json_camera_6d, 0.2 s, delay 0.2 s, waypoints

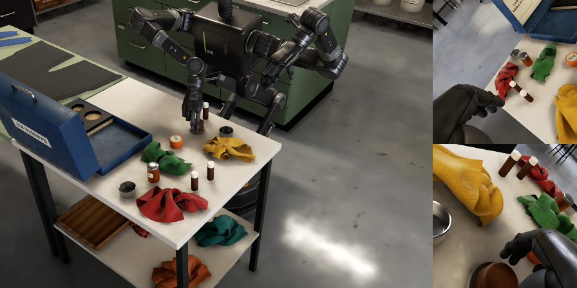R -80 -85 1749, -3 79 61, -10 61 -79, 71, tips 15 4 125, 24 90 126, 7 89 125, -10 40 66, -21 39 59. L 204 -213 1446, -3 79 61, 87 -27 40, 96, tips 15 12 123, 21 -106 124, 4 -106 125, -13 -107 122, -28 -104 102. Base. Camera 1044, 3 -79 -61
{"right": {"position": [-0.080, -0.085, 1.749], "rotation": [0.994, 0.090, -0.063, -0.105, 0.607, -0.788], "gripper": 0.071, "thumb": [0.015, 0.004, 0.125], "index": [0.024, 0.090, 0.126], "middle": [0.007, 0.089, 0.125], "ring": [-0.010, 0.040, 0.066], "little": [-0.021, 0.039, 0.059]}, "left": {"position": [0.204, -0.213, 1.446], "rotation": [-0.483, -0.547, 0.684, 0.875, -0.272, 0.401], "gripper": 0.096, "thumb": [0.015, 0.012, 0.123], "index": [0.021, -0.106, 0.124], "middle": [0.004, -0.106, 0.125], "ring": [-0.013, -0.107, 0.122], "little": [-0.028, -0.104, 0.102]}, "base": [0.000, 0.000, 0.000]}

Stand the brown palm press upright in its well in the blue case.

{"right": {"position": [-0.079, -0.085, 1.750], "rotation": [0.993, 0.094, -0.066, -0.109, 0.602, -0.791], "gripper": 0.059, "thumb": [0.015, 0.010, 0.125], "index": [0.024, 0.083, 0.126], "middle": [0.006, 0.081, 0.125], "ring": [-0.010, 0.040, 0.066], "little": [-0.021, 0.039, 0.060]}, "left": {"position": [0.204, -0.213, 1.446], "rotation": [-0.493, -0.546, 0.678, 0.870, -0.278, 0.408], "gripper": 0.096, "thumb": [0.015, 0.012, 0.123], "index": [0.021, -0.106, 0.124], "middle": [0.004, -0.106, 0.125], "ring": [-0.013, -0.107, 0.122], "little": [-0.028, -0.104, 0.102]}, "base": [-0.001, 0.000, 0.000]}
